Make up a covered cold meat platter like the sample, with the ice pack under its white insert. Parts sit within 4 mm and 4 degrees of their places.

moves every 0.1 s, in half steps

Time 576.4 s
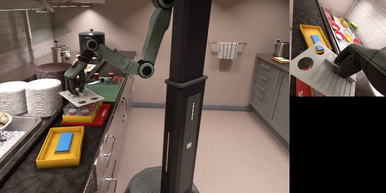C522 R416615534505600504425507434003t520545648i531568649m508567650r487552567e505593584

R494508391500524500500
R494512391500524500500
R493516393500524500500
R492520394497524501500
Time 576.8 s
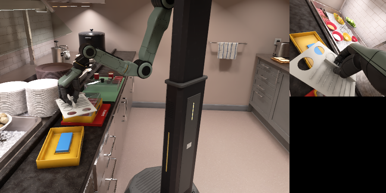C522 R415618509507600503414507449003t520545648i531568649m508567650r487552567e501590574

R494522395497524501500
R496526396497526501500
R494530395499526502500
R495534398499526502500
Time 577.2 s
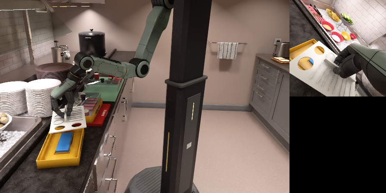C522 R414624486508600500406507467003t520545648i531568649m508567650r487552567e497586561

R496538404497524501500
R496546418496520502500
R497552440498516503500
R498548468499510502500
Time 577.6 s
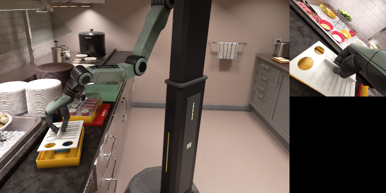C522 R414635469507600498402506480003t520545648i531568649m508567650r487552567e494579548

R496538491
R496522502
hold
hold
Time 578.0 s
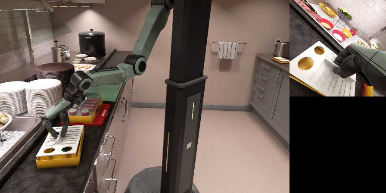C522 R414639469507600497402506481003t520545648i531568649m508567650r487552567e493578547

hold
hold
hold
hold
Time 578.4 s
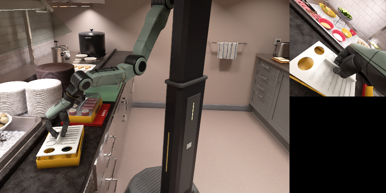C522 R414639469507600497402506481003t520545648i531568649m508567650r487552567e493578547

R501500503501498498500
R501502503503496495500
R499504502503494495500
R500506500
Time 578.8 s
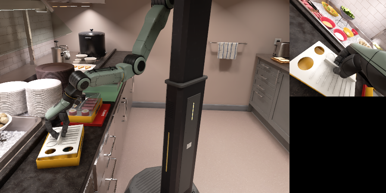C522 R413640469509600499403509478003t520545648i531568649m508567650r487552567e492577547

R500508500
R502510501
R498506503
R494500506
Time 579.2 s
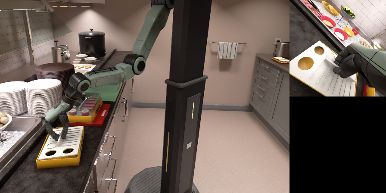C522 R413642469509600499403509478003t520545648i531568649m508567650r487552567e492577547

R491498506
R492502505502500501500
R499506502502500504500
R503508499503500507500
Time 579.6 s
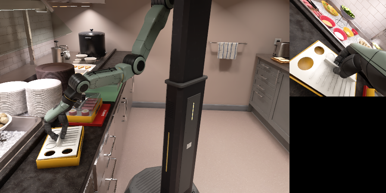C522 R412643470507600500403507478003t520545648i531568649m508567650r487552567e492577547

R504510500503500507500
R506508499503500507500
R506508499501500506500
R504506498502500504500
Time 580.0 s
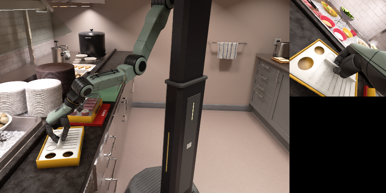C522 R413646470503600502403503478003t520545648i531568649m508567650r487552567e493578546

hold
hold
hold
R500500500t500508498i499497499m500496498
Rt500501500i500499500m500499500
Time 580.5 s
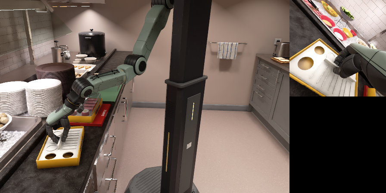C522 R413646469503600503403503478004t520545648i531568649m508567650r487552567e493577546

Rt500499500i500501500m500501500
hold
Rt500500499i500501500m500501500
Rt500499500i500502500m500501500
Rt500496500i500505500m500504500
Rt500491500i500508500m500509500r500498505
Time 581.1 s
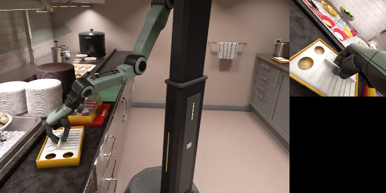C522 R413646470503600503403503478012t520541648i531572650m508570650r487551567e493577546

Rt500489500i500510500m500512500r500497507
Rt500490500i500509500m500511500r500497508
Rm500508500r500499507
Rr500500505
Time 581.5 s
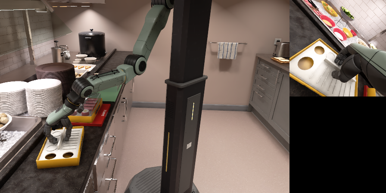C522 R413646470503600503403503478034t520530648i531582650m508583650r487548577e493577546

Rm500501500
Rr500500502
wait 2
R499480502
R500460504
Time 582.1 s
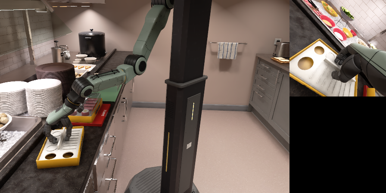C522 R413644470503600503403503478035t520529648i531583650m508584650r487548580e493578546

R501452517500502500500
R503452537500504500500
R502458569500508500500
R501464597499510497500
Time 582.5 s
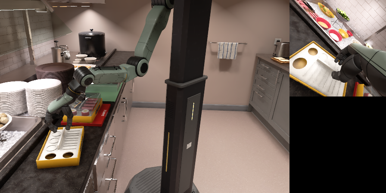C522 R413635475502600502402502480035t520529648i531583650m508584650r487548580e496582552

R503472617499512497500
R505476625501512498500
R506476628501514498500
R504474627501514498500
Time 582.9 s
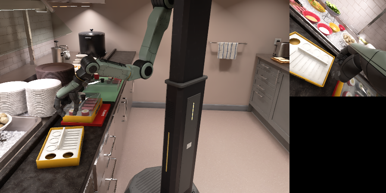C522 R414628505503600501400503491035t520529648i531583650m508584650r487548580e504590568

R505472625502512497500
R505472625502514497500
R504474627501514498500
R504478627501514498500
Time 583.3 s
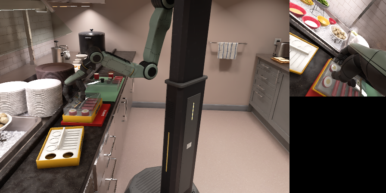C522 R415621532504600500400504500035t520529648i531583650m508584650r487548580e511594580

R506482628501514498500
R508486629503514499500
R508494629503516499500
R506500628503516499500
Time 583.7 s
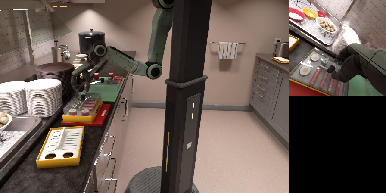C522 R417618561505600499401505512035t520529648i531583650m508584650r487548580e518596588

R506502628503514499500
R507506631503516499500
R507510631502516501500
R508510629502516501500
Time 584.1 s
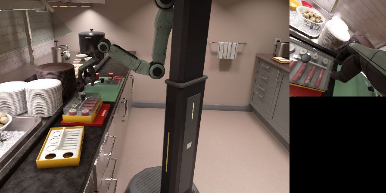C522 R418619589505600498403505523035t520529648i531583650m508584650r487548580e524596592

R508512629503516502500
R508516629503516502500
R508516629503516502500
R508514629503516502500
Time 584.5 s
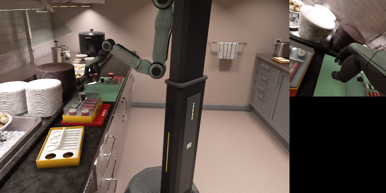C522 R420622617503600498406504534035t520529648i531583650m508584650r487548580e525596593

R509514627503516502500
R509514630503516502500
R510514628503516502500
R510512626503516502500
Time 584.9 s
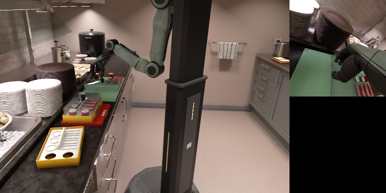C522 R422624645501600499411502545035t520529648i531583650m508584650r487548580e521596597

R508512613503514502500
R507510596503512502500
R505506571502510501500
R504504547502506501500
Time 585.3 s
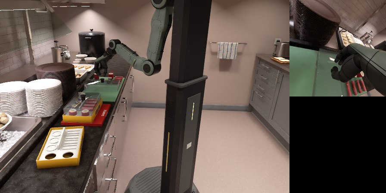C522 R424626666500600499415501553035t520529648i531583650m508584650r487548580e516595604

R501502524
R500502507502502501500
hold
hold
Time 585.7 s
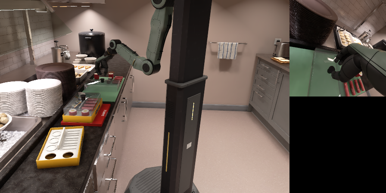C522 R424627670499600500416500554035t520529648i531583650m508584650r487548580e515594605

hold
R497510498
R494522499501498498500
R496530500
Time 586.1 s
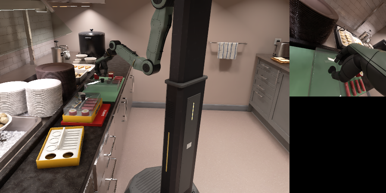C522 R423629669500600500415500553035t520529648i531583650m508584650r487548580e515594604

R498534499500500500500
R500530500
R500522500
hold
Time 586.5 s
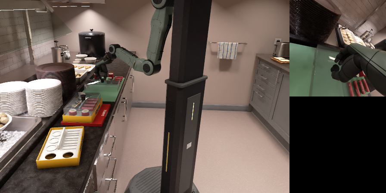C522 R423636669500600500415500553035t520529648i531583650m508584650r487548580e516595604

R500502500
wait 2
Rt500502500i500498500m500497500
Rt500504500i500496500m500495500
Rm500495500
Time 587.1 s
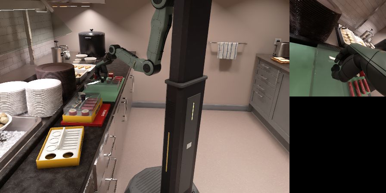C522 R423636669500600500415500553031t520531648i531581650m508581650r487548580e516595603

Rt499498500i500496500m500495500
R500500500i500496500m500495500
Ri500496500m500495500
Ri500496500m500499500
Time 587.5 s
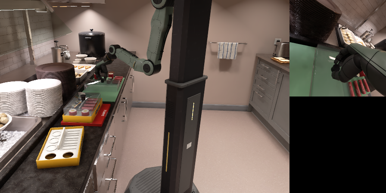C522 R423636669500600500415500553028t519529648i531575650m508575650r487548580e516595603

Ri500496500m500501499
Ri500496500
Rt501506499i499498499m500496499
Rt502518496i499493497m499490497r500500497
Rt503528492i498488495m499486495r500500496
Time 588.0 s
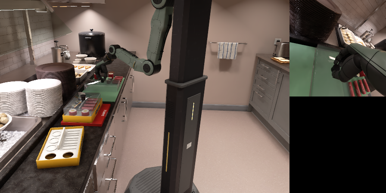C522 R423636669500600500415500553022t520532648i531573649m508574649r487548578e516595603

Ri498488496m499487495
Rt502519495i498491497m500489496r500500496
hold
Rt502522494i498489497m499487495r500500497
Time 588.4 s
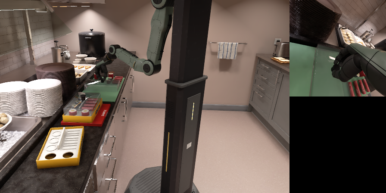C522 R423636669500600500415500553021t520533648i531573649m508574649r487548573e516595603

Rt501519495i499491498m499489496r500501497
Ri499491497r500501497
Rt502522493i498489496m500488495r500501497
R500496496t502519495i498491497m500489496r500501497
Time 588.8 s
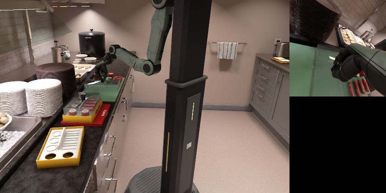C522 R423636669500600500415500553021t519533648i531572649m508574650r487550570e516595603

R500486488
R500482474r500501498
R498490457t501523493i498490496m499488494r500502499
R499500455t501521494i498490497m499489495
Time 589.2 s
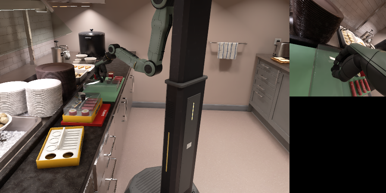C522 R423634662500600500415500553021t520533648i530572649m508573650r487551567e518595601

R500510469t501524492i498489496m499487494
R499512486t502527491i498488496m500486494
Rt502529490i498487495m500485493
Rt502530490i498484495m500483493
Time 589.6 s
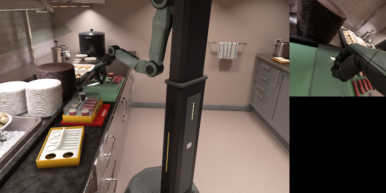C522 R423636659500600500416500553020t520533648i530572649m508573650r487552567e520596599

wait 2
R501502498t500516496i499493498m499492497
Rt500501500i500501500m500501500
R500502500t500500499
Rt500500499i499502500m500501500
